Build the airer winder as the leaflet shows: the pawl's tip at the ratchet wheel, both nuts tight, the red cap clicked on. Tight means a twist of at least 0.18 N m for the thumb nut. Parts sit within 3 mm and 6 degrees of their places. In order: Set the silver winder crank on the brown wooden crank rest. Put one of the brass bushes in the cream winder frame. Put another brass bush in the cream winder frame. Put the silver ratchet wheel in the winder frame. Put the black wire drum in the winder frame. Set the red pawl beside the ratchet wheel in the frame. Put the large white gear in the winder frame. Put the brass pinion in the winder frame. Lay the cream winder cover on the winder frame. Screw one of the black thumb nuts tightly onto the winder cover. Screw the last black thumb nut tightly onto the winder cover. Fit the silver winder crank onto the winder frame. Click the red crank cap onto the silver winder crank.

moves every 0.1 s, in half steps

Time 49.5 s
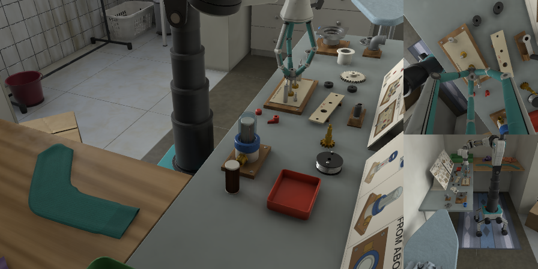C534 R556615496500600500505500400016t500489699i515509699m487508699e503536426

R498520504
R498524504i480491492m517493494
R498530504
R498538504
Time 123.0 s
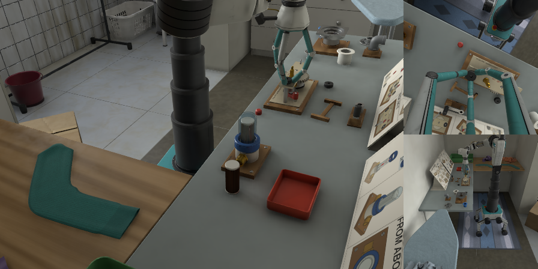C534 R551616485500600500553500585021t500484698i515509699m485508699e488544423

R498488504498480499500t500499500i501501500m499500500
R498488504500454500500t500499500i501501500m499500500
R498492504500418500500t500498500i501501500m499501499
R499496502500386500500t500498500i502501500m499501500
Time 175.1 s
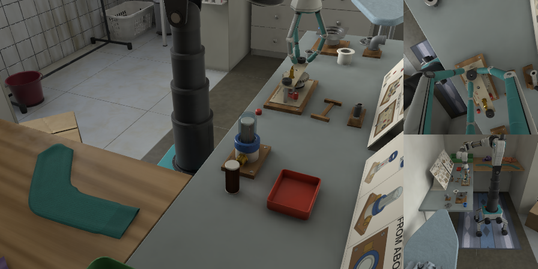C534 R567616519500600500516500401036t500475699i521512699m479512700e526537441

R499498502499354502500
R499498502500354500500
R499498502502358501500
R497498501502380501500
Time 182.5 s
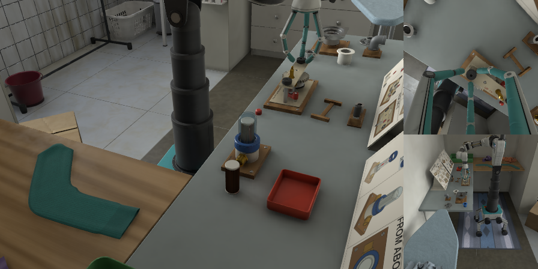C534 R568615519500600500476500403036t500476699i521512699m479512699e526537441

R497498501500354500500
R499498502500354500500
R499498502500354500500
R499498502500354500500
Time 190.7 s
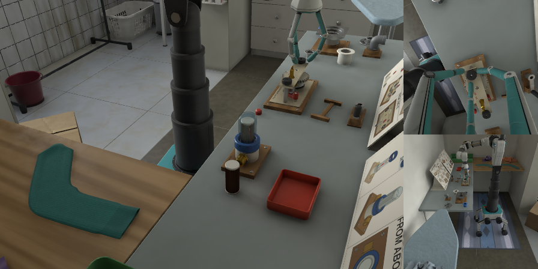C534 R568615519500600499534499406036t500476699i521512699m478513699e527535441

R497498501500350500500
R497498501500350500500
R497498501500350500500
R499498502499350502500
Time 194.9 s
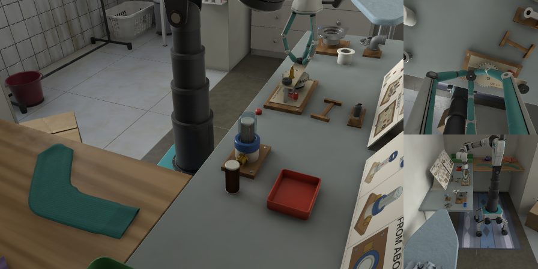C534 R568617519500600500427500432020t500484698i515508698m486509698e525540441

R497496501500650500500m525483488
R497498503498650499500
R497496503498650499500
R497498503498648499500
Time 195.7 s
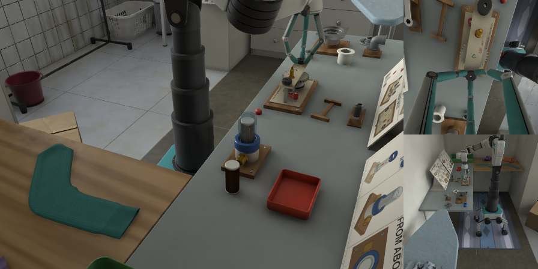C534 R568617519500600500439500579020t500484698i514508698m485508699e521552443

R497496501498650499500
R497496501500646500500
R497496501500624500500
R497496501500596500500
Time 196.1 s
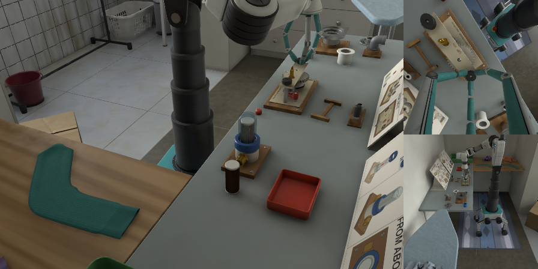C534 R568617519500600500512500599020t500484698i514508698m485509699e519558446

R499496502498558499500
R499496502498530499500
hold
hold
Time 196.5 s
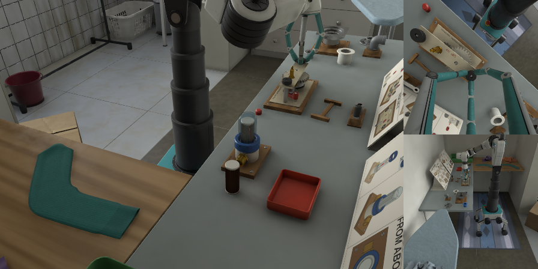C534 R568617519500600500530500595020t500485698i515508698m486509699e519560447

Ri472487488
hold
Rt500509497i485493495m513491495
Rt500501500i500500501m500500501
R499494502500490500500t500499500i501500500m499500500
R498492504500472500500t500498500i501501500m499500500
R498494504500442500500t500498500i501501499m499500499
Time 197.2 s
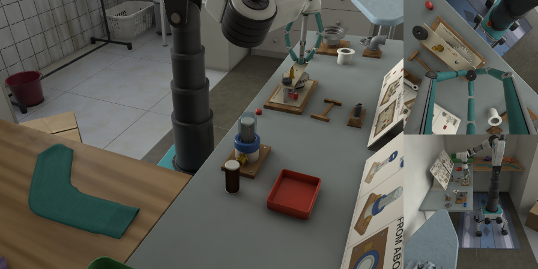C534 R568616518500600500522500598025t500482698i517509699m483510699e519560446

R498496504500408500500t500498500i501501499m498501499e509466484
R499498502500382500500t500498500i502501500
R499498502500370500500
R499498502500366500500t500498500i502501500m498501500
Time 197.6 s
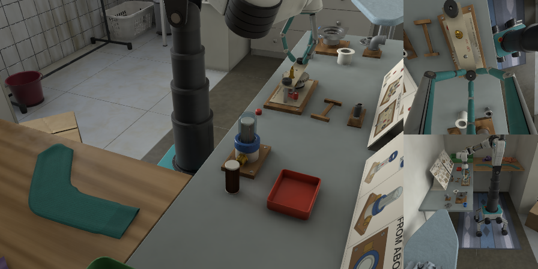C534 R568616519500600500460500592029t500480698i519510699m482511698e521554444

R500498504500364500500t500497501i502502500m498501501
R498498504500362500500t500497501m498501501
R500498504500362500500t500497501i501501501
R498498504500362500500i501501501
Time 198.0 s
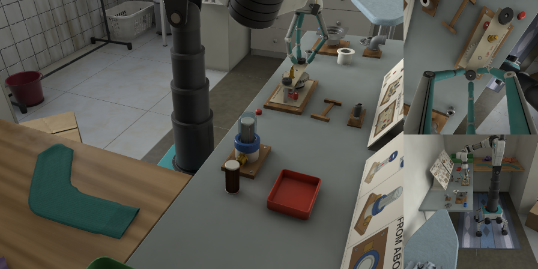C534 R568616519500600500408500539035t500476699i521512699m479513699e523549443

R498498504500362500500m499500500
R498498504500376500500
R498498504500398500500
R498500504500430500500
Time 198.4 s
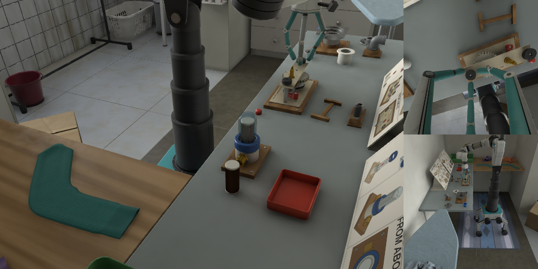C534 R568616519500600500404500473036t500476699i521512700m479513699e524544442

R499500502500460500500
R499500502
hold
hold
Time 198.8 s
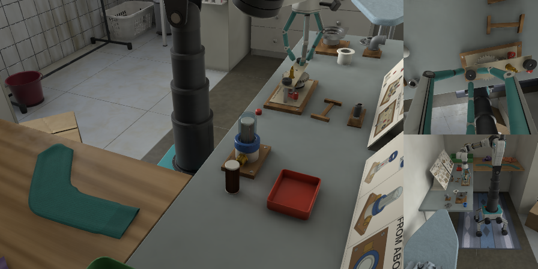C534 R568616519500600500408500462036t500476699i521512700m479513699e524543442

hold
Rt500502500i497498500m502499500
R498498504t500504500i495497500m504497500
Rt500504500
R498500504500502500500t500504500i495497500m504497500
R498500504500512500500t500504500m504498500
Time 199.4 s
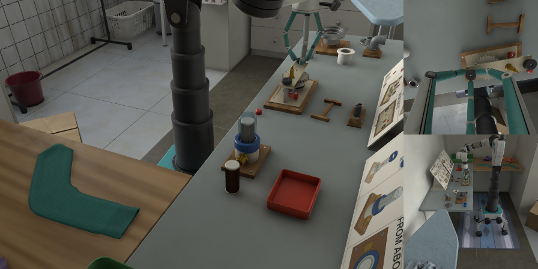C534 R568616519500600500407500462026t500480699i517510700m483510699e524543442

R499498502500528500500t500503499i494497498m505498499
R499498502500552500500t500512496i483490493m515491494
R499498502498570499500t500519493i473485488m524486489
R499498502498572499500t500517494i475487490m521486491
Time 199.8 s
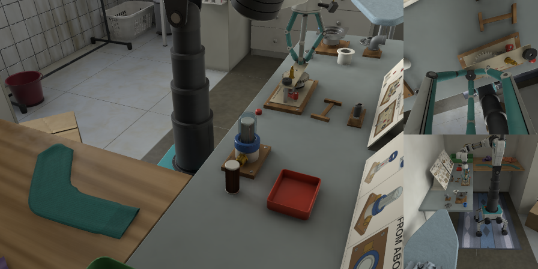C534 R568616519500600500401500484021t500483698i516507699m487509699e524545442

R499498502498562499500t500517494i474489489m521485490
R499498502500554500500t500520493i470487487m523482489
R499498502500550500500t500522491i466486484m526480486
R499496502500548500500t500524490i464485483m528478485
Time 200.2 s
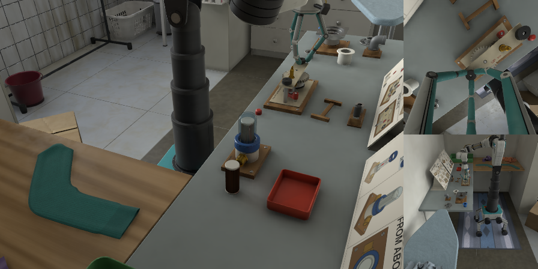C534 R568616519500600500402500517020t500484698i516506699m487510698e523547443

R499496502500544500500i464486483
R499496502500540500500t500525490i462485482m529476483
R497496501500536500500t500526490i460485481m530475483
R497496501500532500500m530474482
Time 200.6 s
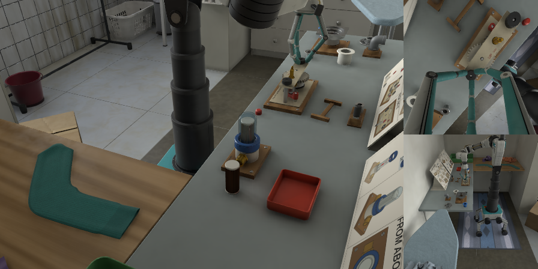C534 R568616519500600500408500539020t500484698i516506699m488510698e523549443

R497496501498528499500
hold
Rt500525490i460486481m529473483
R497496501500504500500
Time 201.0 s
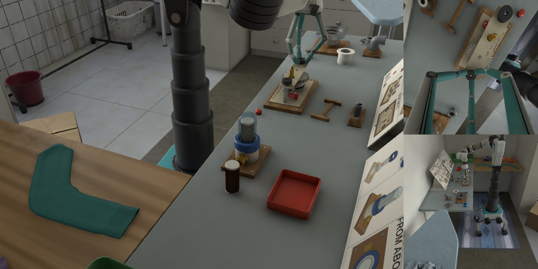C534 R568616519500600500413500550020t500484698i516506699m488510698e522550443

Ri459487481
hold
Ri459488481m528472482
R497496501500504500500
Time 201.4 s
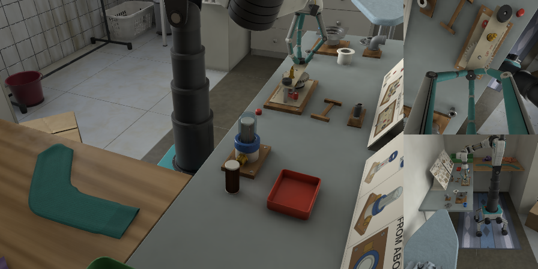C534 R568616519500600500414500550020t500484698i515507699m487510698e522550443

R497496501500510500500e497494497
R497496501500516500500i458488480m529471482
R497496501498526499500
R497496501498528499500
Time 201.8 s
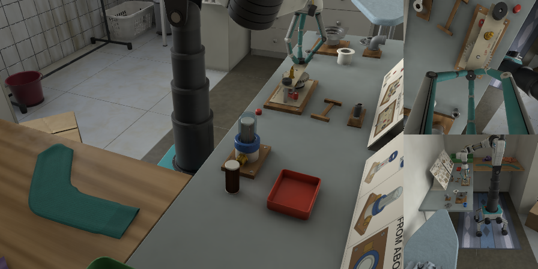C534 R568616519500600500419500558020t500484698i515507699m487509698e522549443

R497496501500526500500
R497496501500520500500
Rt501526490i457489480m529470482
hold
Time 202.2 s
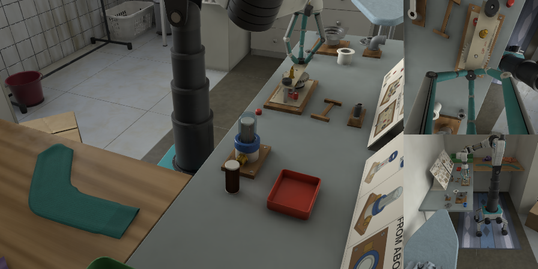C534 R568616519500600500425500566020t500484698i515507699m487510698e522550443

hold
Rt501526490i457490480m528469481
hold
Rt501519493i467493486m522476487
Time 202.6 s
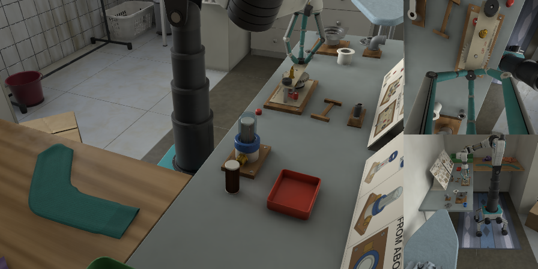C534 R568616519500600500425500566020t500484698i515507699m487509698e522550443

Rt500507498i489497497m508492497
R497494501t500499500i501500500m500501500
Rt500499500m499501500
R499490502t500499500i501501500m499500500
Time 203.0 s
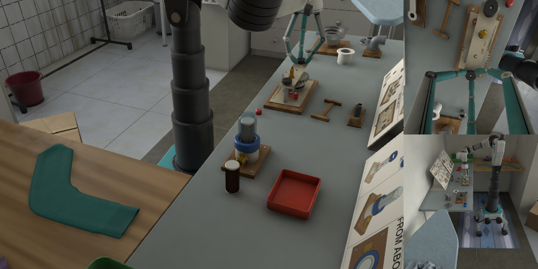C534 R568616519500600500425500566025t500481698i517507699m485512699e522550443

R499480502t500498500i501502500m499500500
R501468503500498500500t500497500i503502500m497500500
R504458495500490500500
R511456485500478500500i503502500m496501500
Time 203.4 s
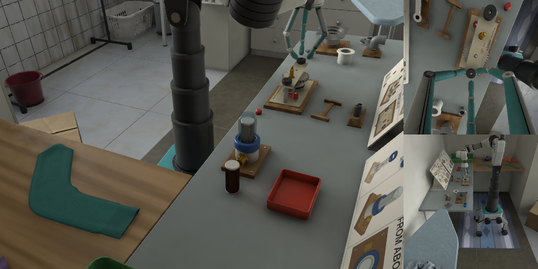C534 R568611518500600500424500565030t500478698i520509699m482512699e523548443

R522468470500462500500t500498501i502502500m497501500
R533486455500446500500t500498501i502502500
R544506438500426500500t500498501i501502500m498500500
R555522424500408500500t500498500
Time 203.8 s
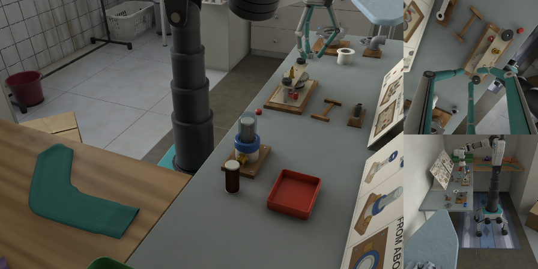C534 R574610510500600500407500538036t500476699i522512699m479513699e521544440

R563532410500392500500t500499500
R572536400501382498500
R574538395501376498500
R574540395499374497500
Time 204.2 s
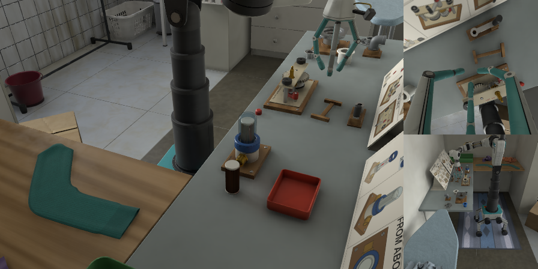C534 R585616494499600500403499474037t500475699i522512699m478512699e518541436

R570536399499380497500
R563534410499388497500
R553528423499406497500
R545522437499422497500
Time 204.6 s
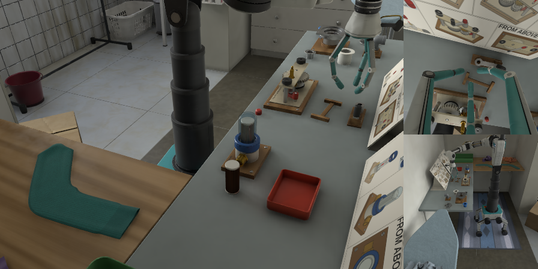C534 R595622479499600500435500424037t500475699i522512699m478512699e518539435

R533516453498442499500
R524510469498458499500
R513504484
hold
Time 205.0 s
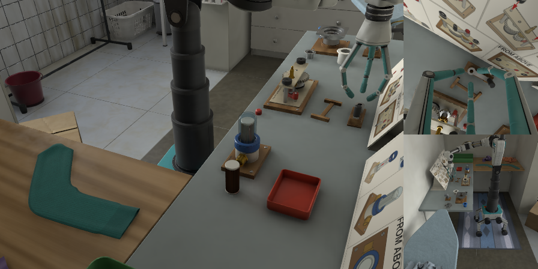C534 R599624473499600500454499411037t500475699i522512699m478512699e520538436

R501498498501496498500
hold
hold
hold
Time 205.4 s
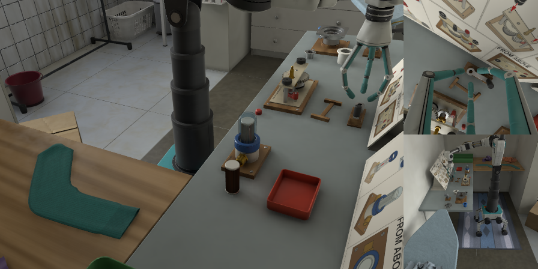C534 R599624473500600500455500411037t500475699i522512699m478512699e519538436

R498502504
R498510506
R498514506
R498516504
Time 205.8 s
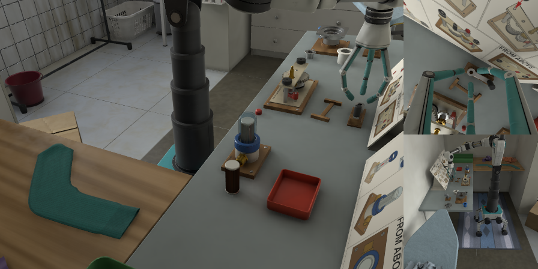C534 R599625473500600500455500411037t500475699i522512699m478512699e519539436

R499516502500498500500
R499518502
R499520502
R499524502
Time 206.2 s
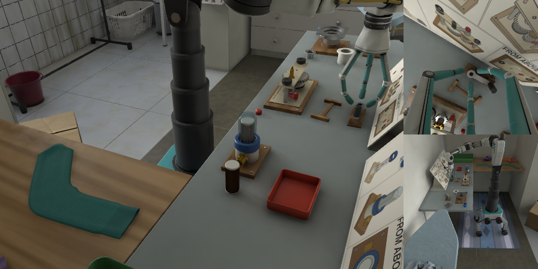C534 R599629473500600500456500410037t500475699i522512699m478512699e519540437

R499524502
R499520502
R498512504
hold
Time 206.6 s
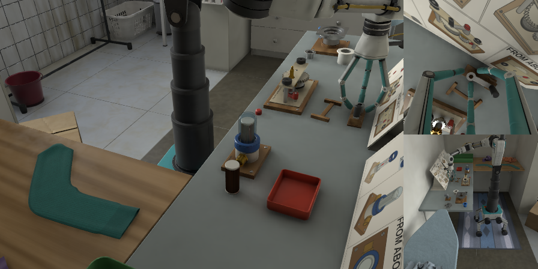C534 R599632473500600500456500410037t500475699i522512699m478512699e519542437

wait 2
Rt500502500i498499500m502499500
Rt500504500i496498500m504498500
hold
Rt500504500i496498500m503498500
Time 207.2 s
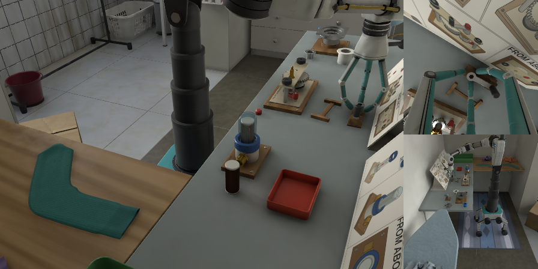C534 R599632473500600500456500410031t500478699i519511699m481511699e519542437

Rt500504500i496498500m503498500
Rt500504500i496498500m503498500
Rt500504500i496498500m503498500
Rt500504500i496498500m503498500
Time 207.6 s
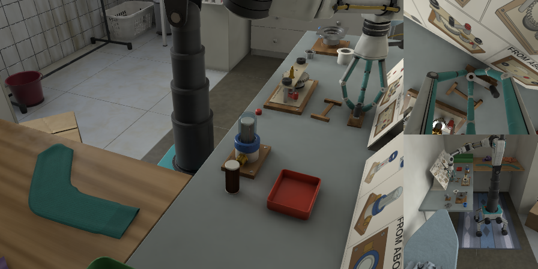C534 R599632473500600500456500410021t500484699i515509699m485509699e519542437

Rt500504500i501500500m504498500
Rt500502499i496497498m504498499
Rt500508497i487492495m511494496
Rt500510496i483491494m514492494
R499496502i485492494
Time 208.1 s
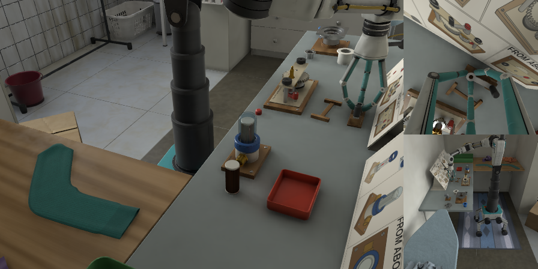C534 R599632473500600500456500410017t500486699i513508699m486508699e519542437

R499490502i486492495
R497480503500502500500
R491464507500508500500
R482452512499518502500
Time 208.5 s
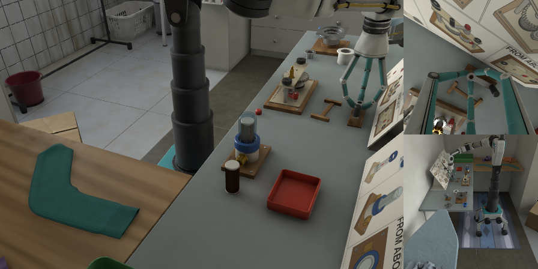C534 R599630474500600501455500411017t500486698i513508699m486508699e519541437

R465442520499536502500
R448438530499556502500t500510497i484491494m514491494
R426438540499576502500t500511496i482490493m517490493
R409438548500594504500t500513496i480489492m519489492
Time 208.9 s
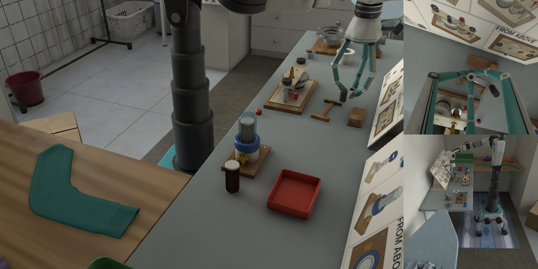C534 R592621477500600500433500426017t500486698i513508699m486508699e515538433

R395436555499608506500t500514495i479488491m520489491
R389432559499618506500
R389432559499616506500
R395438555499610506500e466488479
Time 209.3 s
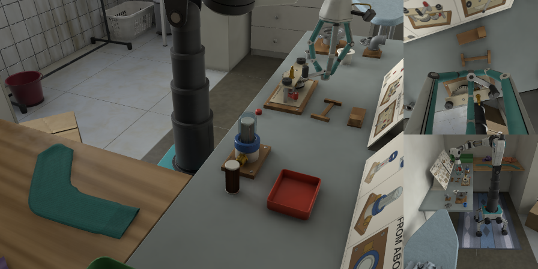C534 R575611486498600501402499478016t500487698i513508699m487508699e508537429

R409446550499596508500
R423454543497584507500
R437468536498568506500
R449482528498556504500
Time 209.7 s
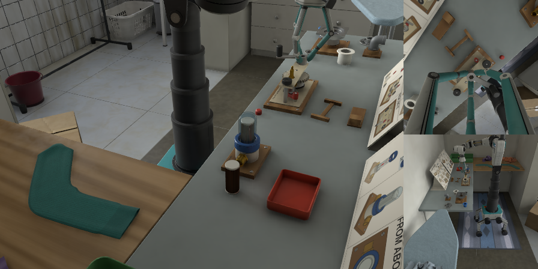C534 R561603493496600502404496527016t500487698i513508699m487508699e505536427

R463500519500538504500
R477510514500524504500
R490510509
hold
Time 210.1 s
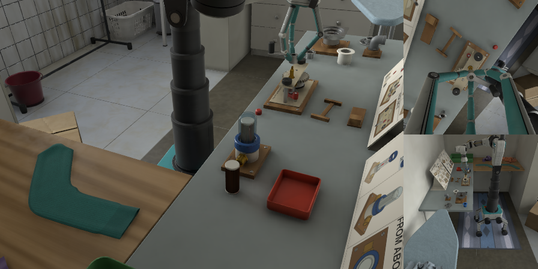C534 R557604496495600502410494544016t500487698i513508699m487508699e504537427

hold
hold
R499508502501500503500
R499518502500502504500
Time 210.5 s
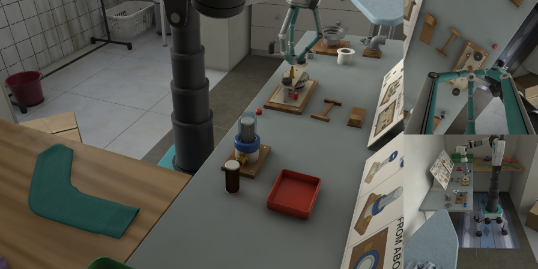C534 R557605496494600503411493544016t500487698i513508699m487508699e504538427

R499524502499502506500
R499524502
R501522503
R501518503
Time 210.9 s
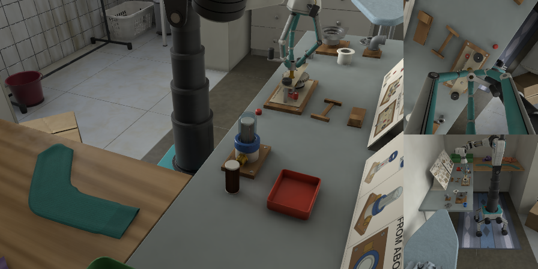C534 R557609496492600502411491545016t500487698i513508699m487508699e504540428

hold
hold
hold
hold
R497500501500510500500t500512496i479489491
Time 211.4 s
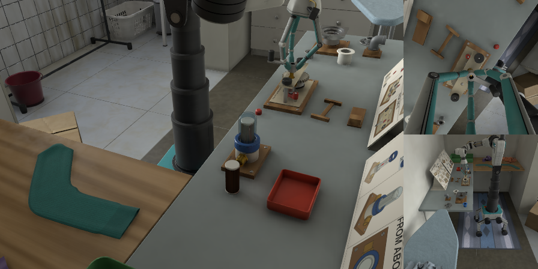C534 R557611496492600502411492545016t500487698i513508699m487508699e504540428

R497504501500520500500
R497506501501534498500
R497506501501542498500
R497504501501554498500
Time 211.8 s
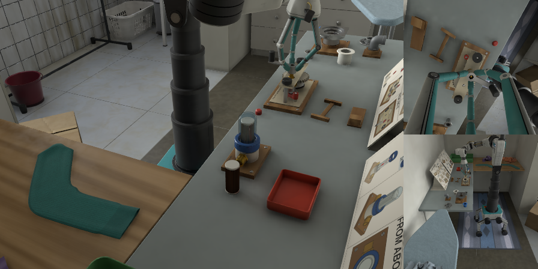C534 R557612496493600504419492558016t500487698i513508699m487508699e503541427

R497504501500562500500
R497506501500564500500
R497506501499562502500
R498504504500550500500
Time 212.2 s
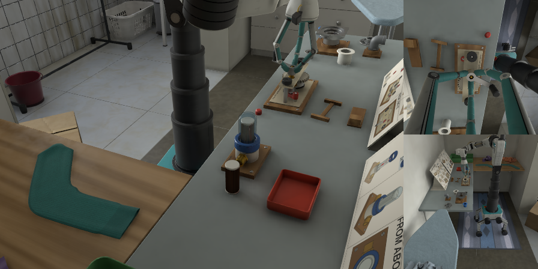C534 R556613495495600506443492582016t500487698i513508699m487508699e500543427

R498504504500538500500
R498504504500518500500
R499504502500502500500
R499504502500490500500
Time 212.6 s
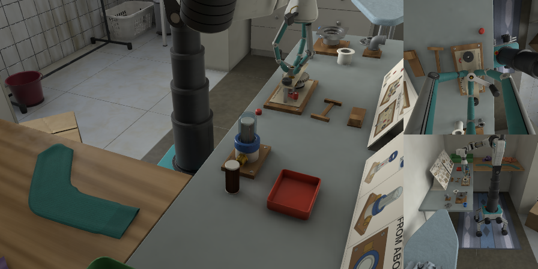C534 R556613496495600507456492589016t500487698i513508699m487508699e499544427

R499506502500486500500
R499506502500484500500
R498504504500486500500
R498502504500490500500
